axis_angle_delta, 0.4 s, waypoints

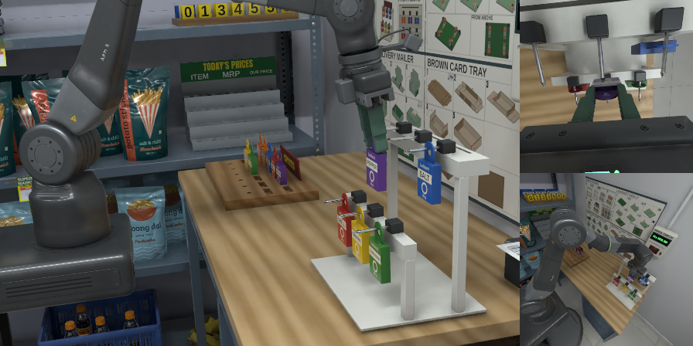R 586 -287 264, 18 0 -98, -1 -100 0, 31. Base. Camera 200 -1248 504, 19 95 -27, 98 -21 -6

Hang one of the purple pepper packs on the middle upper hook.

position: 0.5 0.2 0.0; rotation: 0.07 0.17 -0.98 0.2; gripper: 2.1
